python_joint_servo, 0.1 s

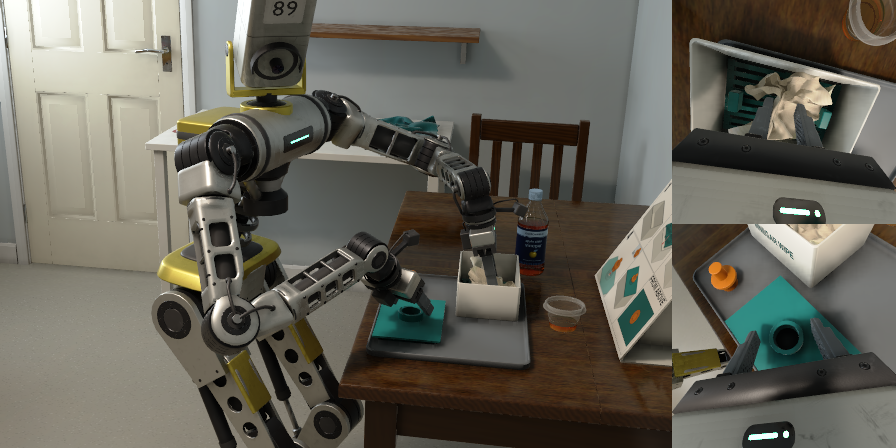R joints 25 29 -53 120 -131 64 -14, 345 33 48, 17 68 -71, 97 -24 0, 72. L joints 57 47 -68 109 -126 90 73, 459 208 60, 24 7 -97, 28 -96 0, 30. Torso joints 357. Base. Camera 886 -1437 736, -41 85 -32, 90 44 1
right.servo_j([0.436, 0.510, -0.932, 2.095, -2.283, 1.117, -0.239])
right.gripper.move(0.072)
left.servo_j([0.992, 0.812, -1.183, 1.902, -2.199, 1.568, 1.269])
left.gripper.move(0.030)
torso.move(0.357)
base.move(0.000, 0.000, 0.000)

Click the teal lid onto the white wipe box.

right.servo_j([0.417, 0.513, -0.942, 2.067, -2.292, 1.082, -0.264])
left.servo_j([1.041, 0.824, -1.146, 1.967, -2.138, 1.653, 1.294])
